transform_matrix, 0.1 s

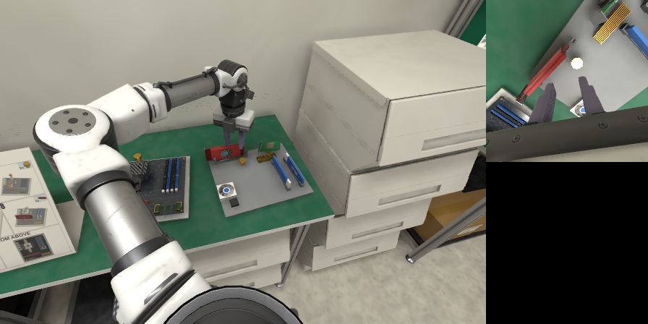R 795 -39 110, 1 0 -100, -43 -90 0, 36. Base. Camera 250 -9 596, 69 -7 -72, -10 -99 0
matrix: 0.904 -0.427 0.009 0.795 -0.427 -0.904 -0.004 -0.039 0.010 0.000 -1.000 0.110; gripper: 0.036
base: 0.000 0.000 0.000

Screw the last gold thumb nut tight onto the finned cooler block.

matrix: 0.955 -0.297 0.009 0.794 -0.297 -0.955 -0.003 -0.061 0.010 0.000 -1.000 0.099
